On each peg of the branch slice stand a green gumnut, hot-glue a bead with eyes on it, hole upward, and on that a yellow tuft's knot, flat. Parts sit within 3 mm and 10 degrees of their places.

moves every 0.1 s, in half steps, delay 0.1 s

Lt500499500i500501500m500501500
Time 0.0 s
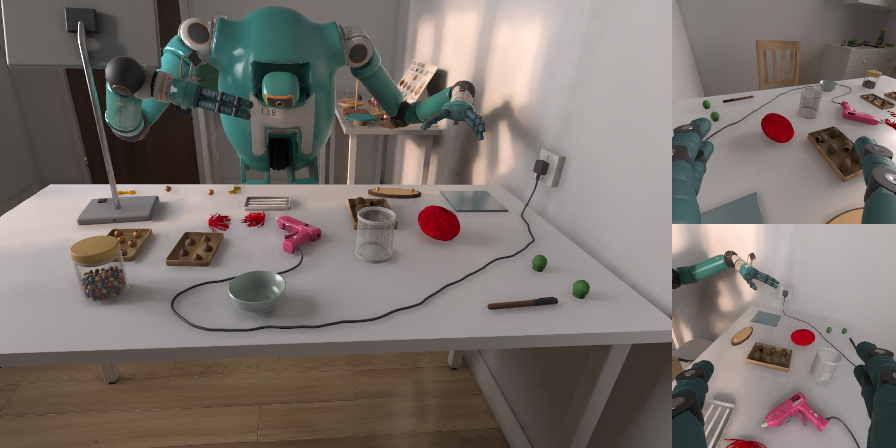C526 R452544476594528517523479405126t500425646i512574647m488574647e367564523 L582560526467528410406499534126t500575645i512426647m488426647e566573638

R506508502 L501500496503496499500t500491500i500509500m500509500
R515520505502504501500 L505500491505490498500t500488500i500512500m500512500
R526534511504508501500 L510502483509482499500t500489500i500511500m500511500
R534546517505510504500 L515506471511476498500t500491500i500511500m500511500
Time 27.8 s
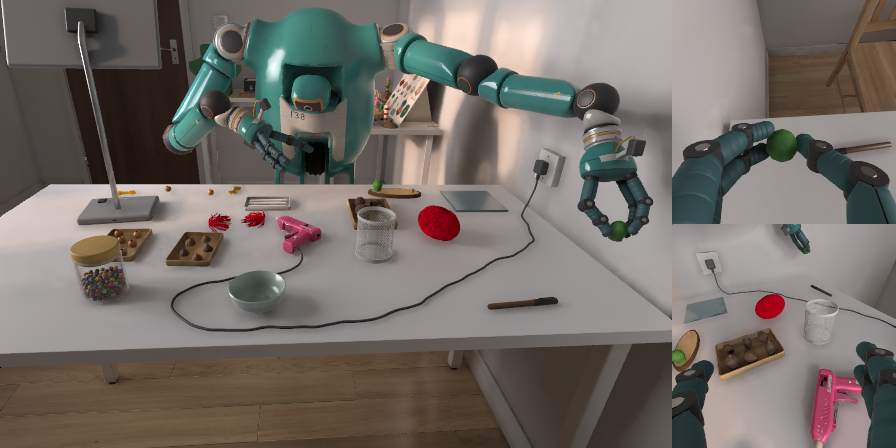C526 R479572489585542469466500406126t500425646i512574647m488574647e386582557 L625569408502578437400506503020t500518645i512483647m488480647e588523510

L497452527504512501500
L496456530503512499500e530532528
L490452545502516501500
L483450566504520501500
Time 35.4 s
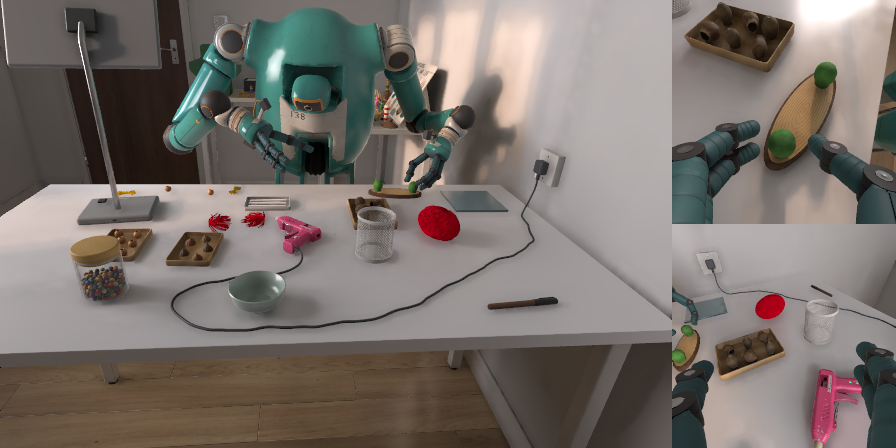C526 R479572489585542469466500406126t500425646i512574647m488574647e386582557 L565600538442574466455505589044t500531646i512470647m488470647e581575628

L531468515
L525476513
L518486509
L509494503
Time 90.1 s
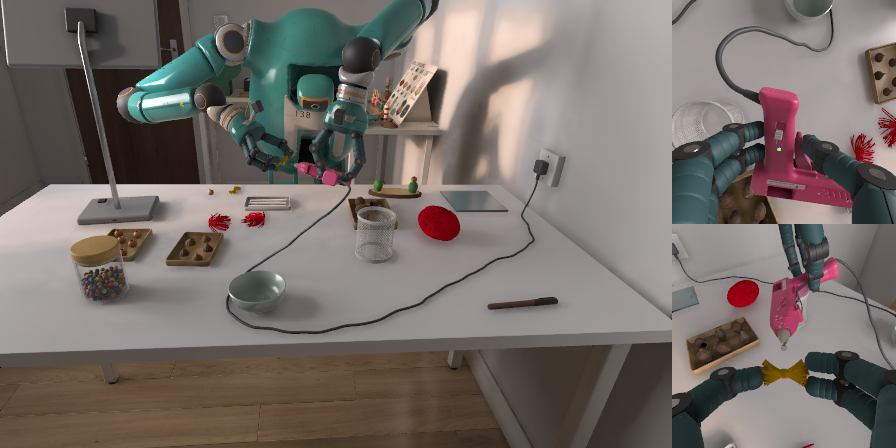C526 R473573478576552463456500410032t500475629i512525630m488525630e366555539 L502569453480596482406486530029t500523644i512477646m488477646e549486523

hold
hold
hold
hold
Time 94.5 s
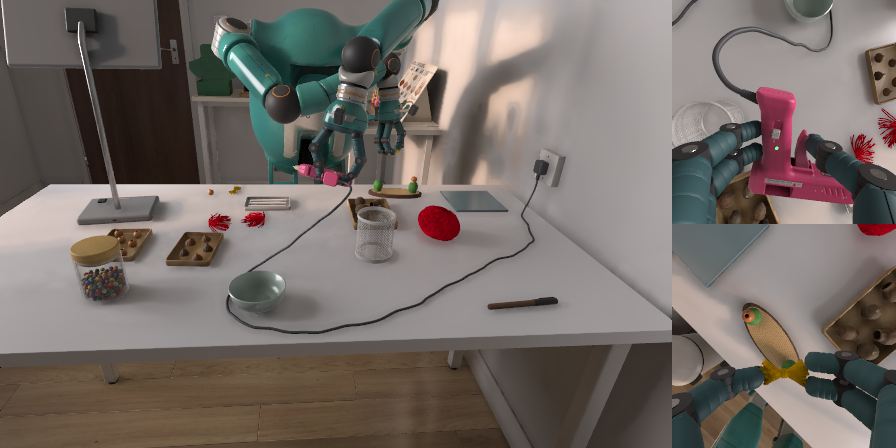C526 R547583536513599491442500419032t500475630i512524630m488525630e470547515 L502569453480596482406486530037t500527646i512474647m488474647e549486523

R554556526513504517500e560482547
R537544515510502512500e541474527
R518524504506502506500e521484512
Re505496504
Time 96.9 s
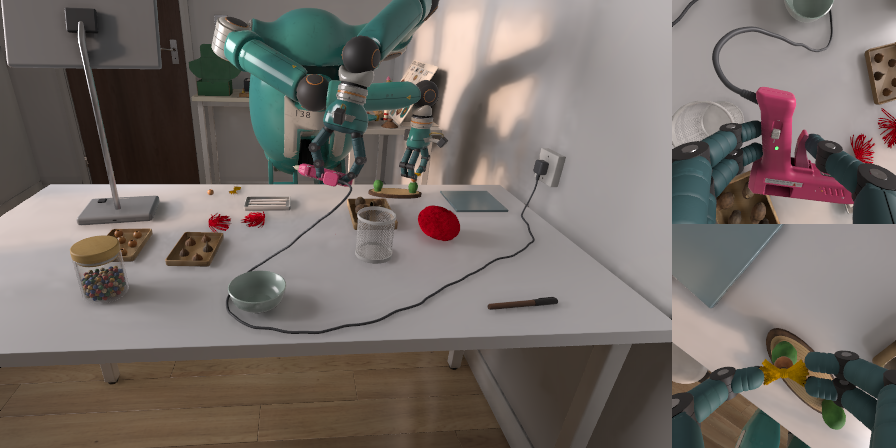C526 R563600537500600500440500420032t500475630i512524630m488525630e489541530 L502569453480596482406486530037t500527646i512474647m488474647e549486523

R500506500
R500506500
hold
hold
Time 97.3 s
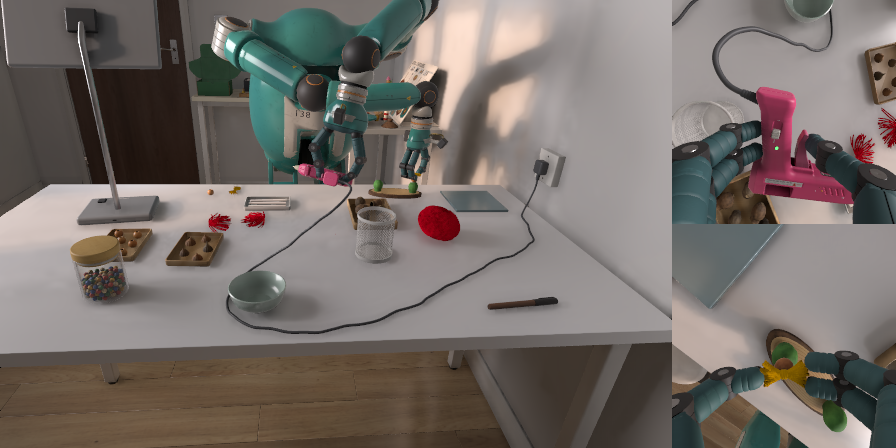C526 R563600537500600500440500420032t500475629i512524630m488524630e489542530 L502569453480596482406486530037t500527646i512474647m488474647e549486523

hold
R500506500
hold
hold
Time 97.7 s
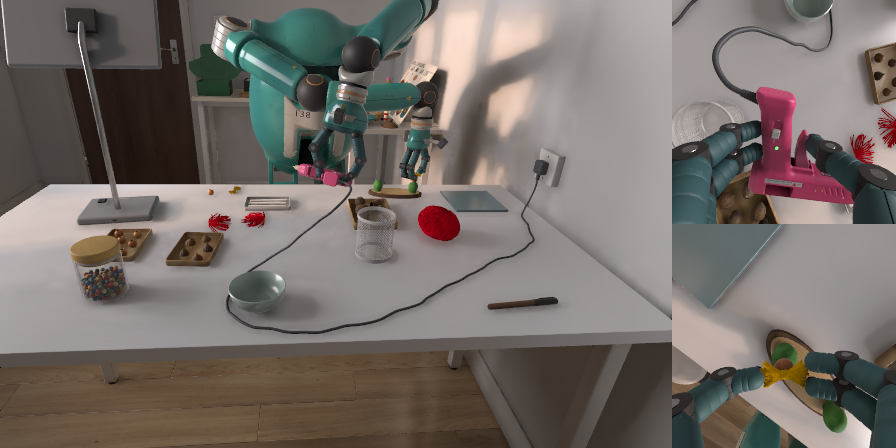C526 R563600537500600500440500420031t500476629i512524630m488524630e489542530 L502569453480596482406486530037t500527646i512474647m488474647e549486523

R497504501
hold
hold
hold
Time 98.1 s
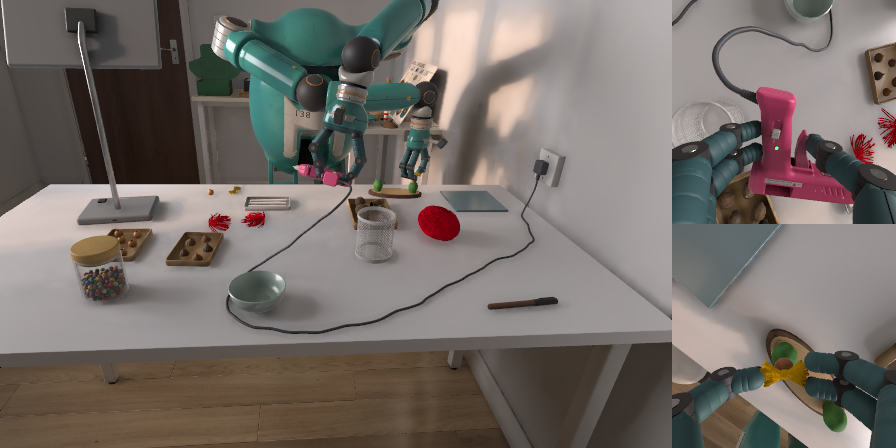C526 R563600537500600500440500420031t500476629i512524630m488524630e489542530 L502570453480596482406486530037t500527646i512474647m488474647e549486523

R500506500
hold
R500504500
hold
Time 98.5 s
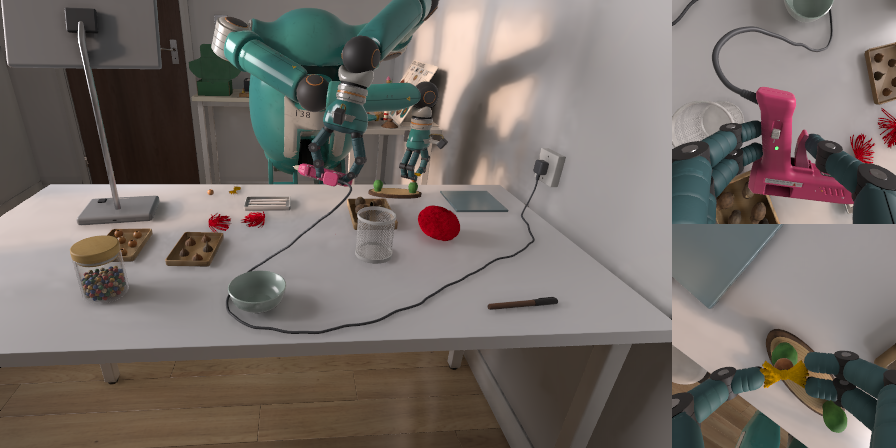C526 R563600537500600500440500420031t500476629i512524630m488524630e489542530 L502569453480596482406486530037t500527646i512474647m488474647e549486523

hold
hold
hold
hold
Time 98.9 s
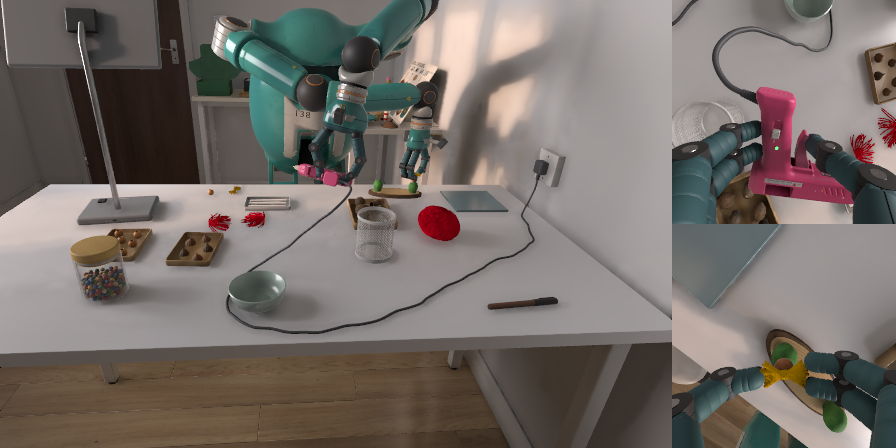C526 R563600537500600500440500420031t500476629i512524630m488524630e489542530 L502569453480596482406486530037t500527646i512474647m488474647e549486523

hold
hold
R500506500
hold
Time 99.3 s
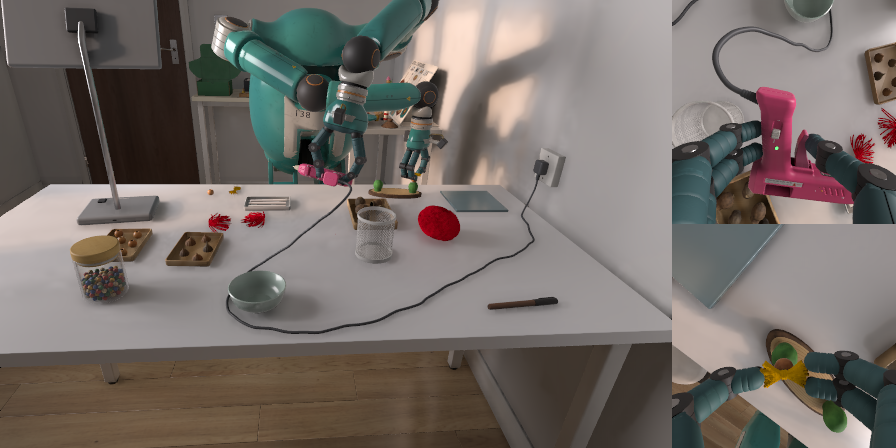C526 R563600537500600500440500420031t500476629i512524630m488524630e489542530 L502569453480596482406486530037t500527646i512474647m488474647e549486523

hold
hold
hold
hold
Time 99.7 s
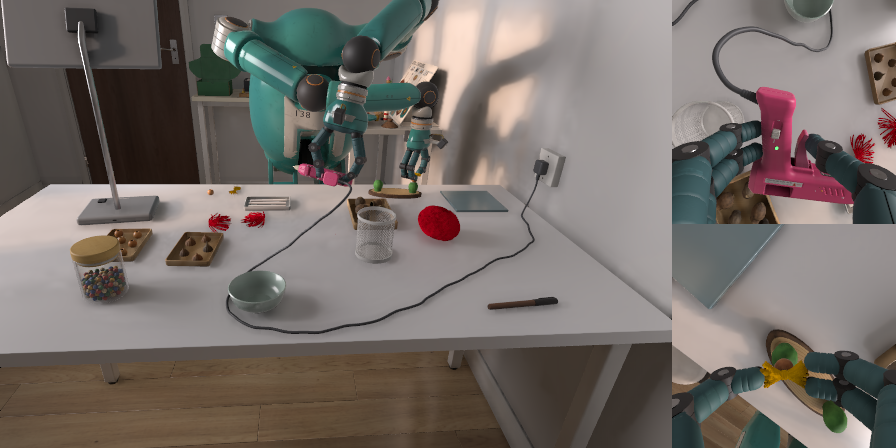C526 R563600537500600500440500420031t500476629i512524630m488524630e489542530 L502569453480596482406486530037t500527646i512474647m488474647e549486523

Lm500506499
hold
hold
R499504502
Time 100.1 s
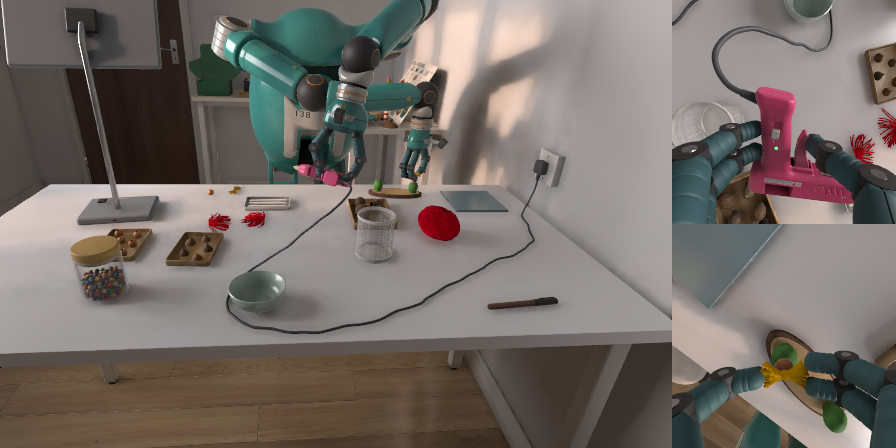C526 R563600537500600500440500420031t500476629i512524630m488524630e489542530 L502569453480596482406486530037t500527646i512473647m488473647e549486523

hold
hold
R498506499
hold
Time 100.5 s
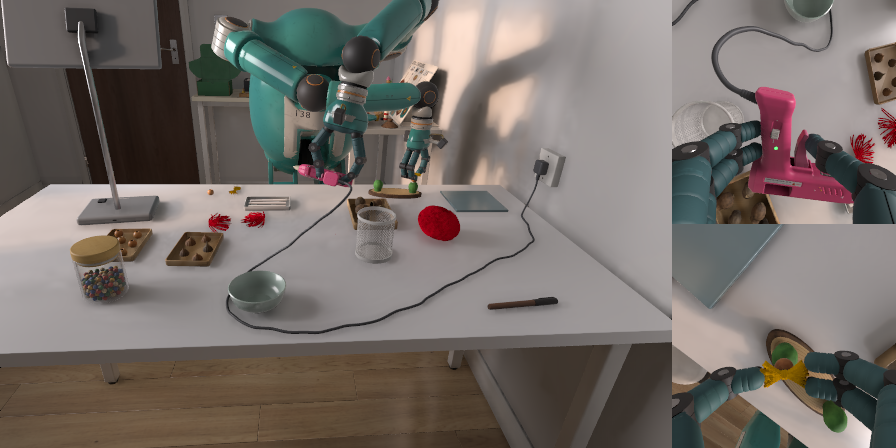C526 R563600537500600500440500420031t500476629i512524630m488524630e489542530 L502569453480596482406486530037t500527646i512473647m488473647e549486523

hold
hold
hold
R500504500
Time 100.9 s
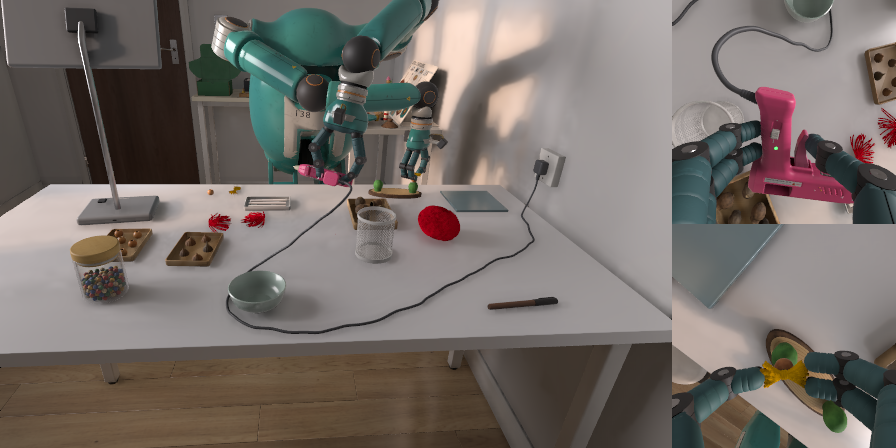C526 R563600537500600500440500420031t500476629i512524630m488524630e489542530 L502569453480596482406486530037t500527646i512473647m488473647e549486523

hold
hold
R500498500
R500494500
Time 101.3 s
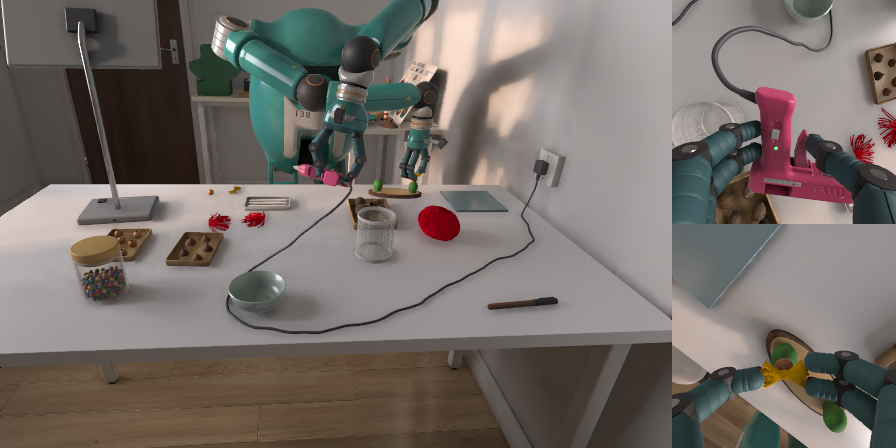C526 R563600537500600500440500420031t500476629i512524630m488524630e489542530 L502569453480596482406486530037t500527646i512473647m488473647e549486523

R500492500
R499490502
hold
R500498500
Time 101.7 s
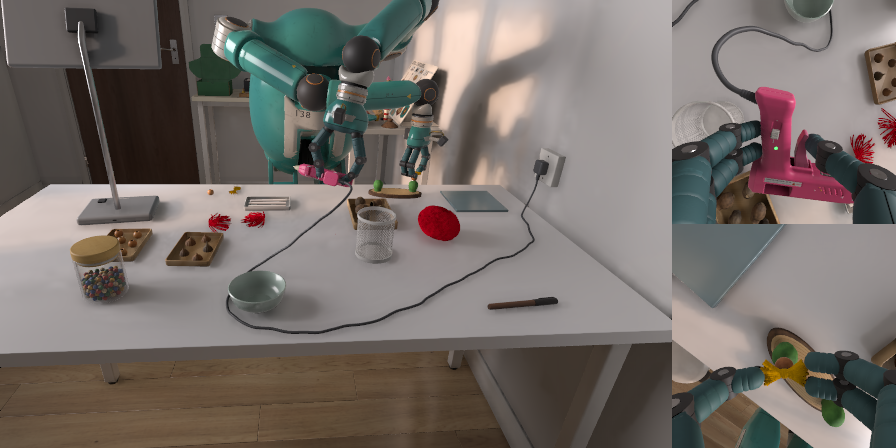C526 R563598537500600500440500420032t500475630i512524630m488525630e489541530 L502569453480596482406486530037t500527646i512473647m488473647e549486523

hold
hold
hold
hold
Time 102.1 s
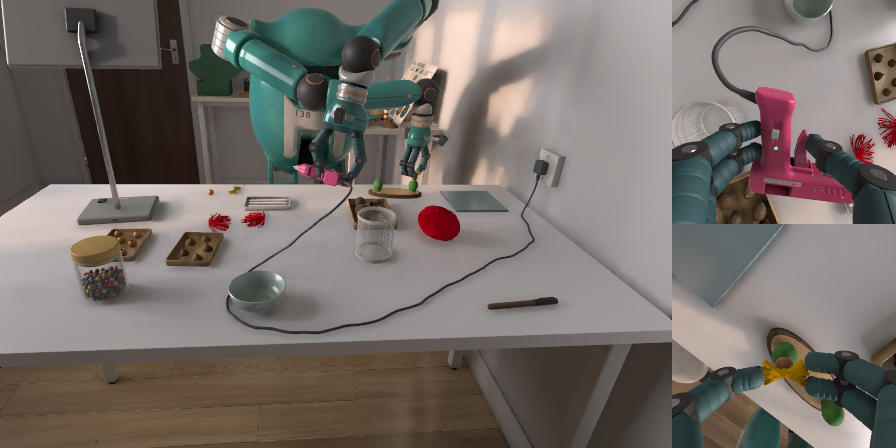C526 R563598537500600500440500420032t500475630i512524630m488525630e489541530 L502569453480596482406486530037t500527646i512473647m488473647e549486523

hold
hold
hold
hold
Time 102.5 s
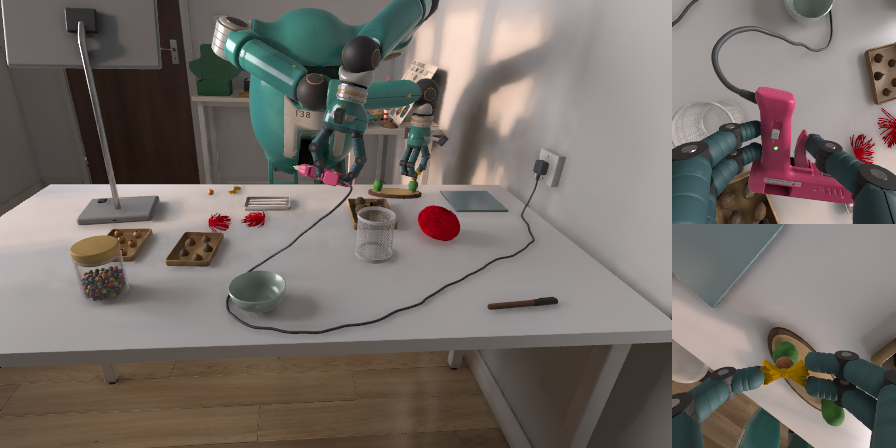C526 R563598537500600500440500420032t500475630i512524630m488525630e489541530 L502569453480596482406486530037t500527646i512473647m488473647e549486523

hold
hold
R500504500
R500508500
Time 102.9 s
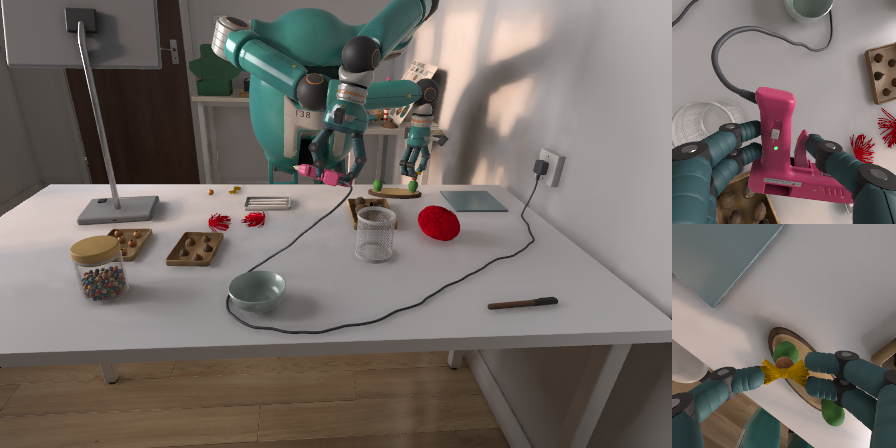C526 R563598537500600500440500420032t500475630i512524630m488525630e489541530 L502569453480596482406486530037t500527646i512473647m488473647e549486523

R500510500t500504498m500498500
R500508500
hold
hold
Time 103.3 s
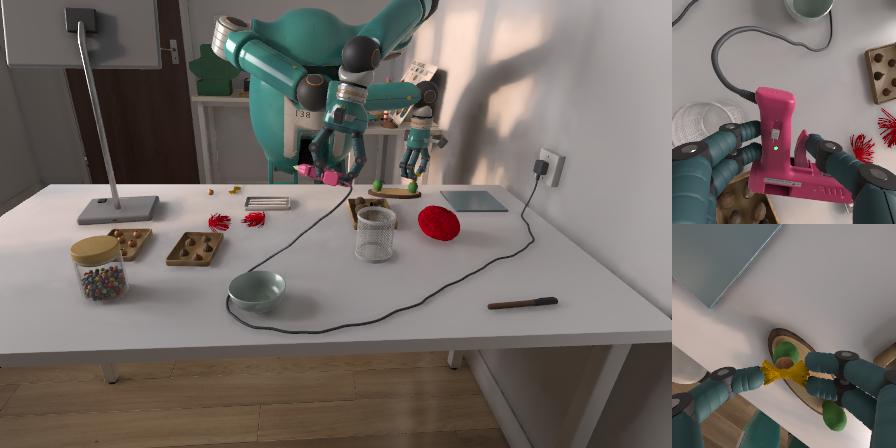C526 R563600537500600500440500420032t500475629i512525630m488525630e489542530 L502569453480596482406486530037t500527646i512473647m488473647e549486523

Rt500503499i500498499
Rt500501500i500499500m500499500
Rt500499500i500501500m500501500
Rt500497500i500502500m500502500
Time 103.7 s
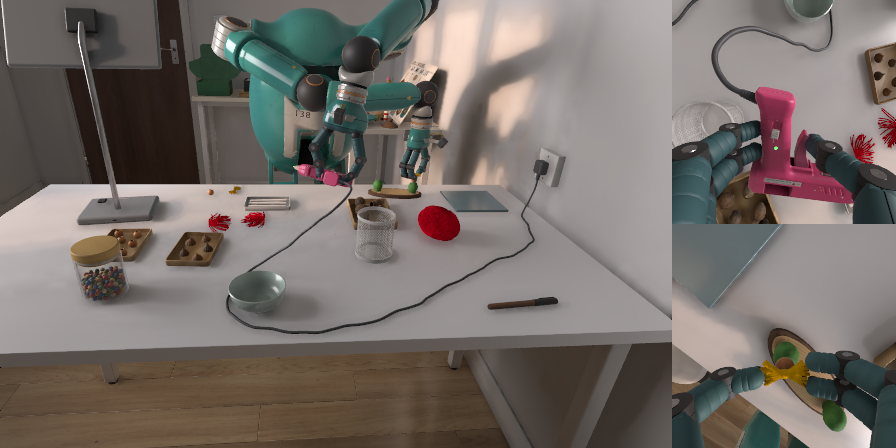C526 R563600537500600500440500420032t500475629i512525630m488525630e489542530 L502569453480596482406486530037t500527646i512473647m488473647e549486523

Rt500496500i500503500m500504500
Rt500495500i500504500m500505500
Rt500494500i500506500m500506500
Ri500504500m500504500
